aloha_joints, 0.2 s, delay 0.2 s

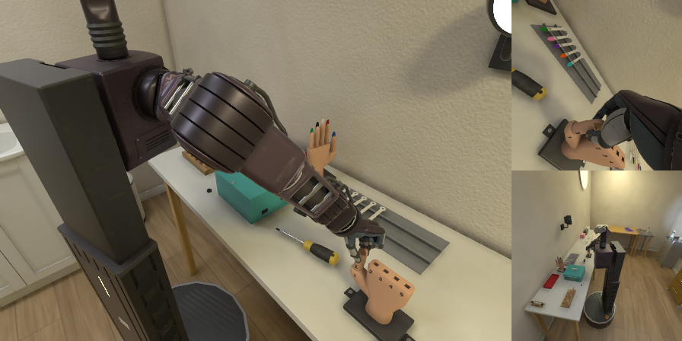R joints 63 130 -114 119 11 -18 68, 145 -550 143, -10 -26 -96, 94 -34 0, 5, tips 12 27 104, 13 54 105, 5 37 56, -8 34 50, -18 34 45. Torso joints 731. Base. Camera -313 -614 644, 67 48 -56, 56 -83 -4
[1.092, 2.270, -1.994, 2.073, 0.184, -0.318, 1.194, 0.07, 0.012, 0.027, 0.104, 0.013, 0.054, 0.105, 0.005, 0.037, 0.056, -0.008, 0.034, 0.050, -0.018, 0.034, 0.045, 0.731, 0.000, 0.000, 0.000]

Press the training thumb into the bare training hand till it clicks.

[1.166, 2.230, -2.064, 2.028, 0.168, -0.345, 1.213, 0.00, 0.019, 0.068, 0.080, 0.021, 0.016, 0.081, 0.005, 0.037, 0.053, -0.009, 0.036, 0.047, -0.018, 0.035, 0.043, 0.731, 0.000, 0.000, 0.000]
